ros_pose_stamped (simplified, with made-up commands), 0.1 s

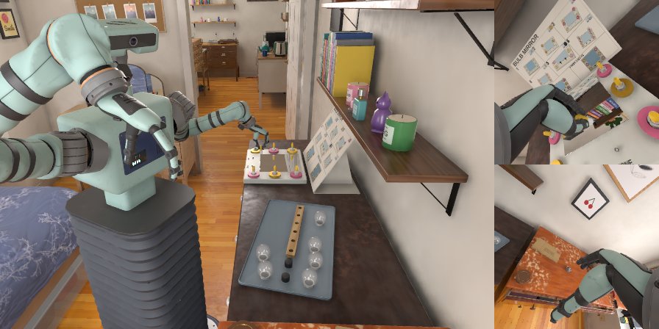R 452 -330 494, 0 0 -100, 100 0 0, 81, tips 13 -10 103, 18 89 104, 3 90 105. L 179 594 127, 1 -1 -100, -81 -58 0, 5, tips 13 -28 104, 18 -46 105, 3 -45 105. Base. Camera 810 -661 713, -44 79 -43, 88 48 -2
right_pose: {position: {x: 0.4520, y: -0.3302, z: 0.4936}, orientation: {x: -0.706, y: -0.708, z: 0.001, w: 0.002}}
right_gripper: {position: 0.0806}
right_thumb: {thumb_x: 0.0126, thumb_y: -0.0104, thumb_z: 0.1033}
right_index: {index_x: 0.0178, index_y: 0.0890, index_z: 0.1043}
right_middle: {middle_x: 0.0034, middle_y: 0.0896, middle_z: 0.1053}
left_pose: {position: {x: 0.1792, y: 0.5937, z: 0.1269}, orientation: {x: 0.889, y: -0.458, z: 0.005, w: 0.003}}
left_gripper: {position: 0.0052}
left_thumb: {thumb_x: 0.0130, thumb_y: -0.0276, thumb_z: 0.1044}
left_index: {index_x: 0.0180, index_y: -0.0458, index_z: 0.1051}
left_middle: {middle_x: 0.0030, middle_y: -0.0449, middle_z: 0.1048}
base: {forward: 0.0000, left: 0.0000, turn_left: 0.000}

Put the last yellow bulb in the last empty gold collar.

right_pose: {position: {x: 0.4521, y: -0.3302, z: 0.4935}, orientation: {x: -0.707, y: -0.708, z: 0.001, w: 0.002}}
left_pose: {position: {x: 0.1395, y: 0.6479, z: 0.1255}, orientation: {x: 0.920, y: -0.391, z: 0.001, w: -0.001}}
left_gripper: {position: 0.0000}
left_thumb: {thumb_x: 0.0130, thumb_y: -0.0316, thumb_z: 0.1031}
left_index: {index_x: 0.0176, index_y: -0.0422, index_z: 0.1037}
left_middle: {middle_x: 0.0031, middle_y: -0.0434, middle_z: 0.1040}
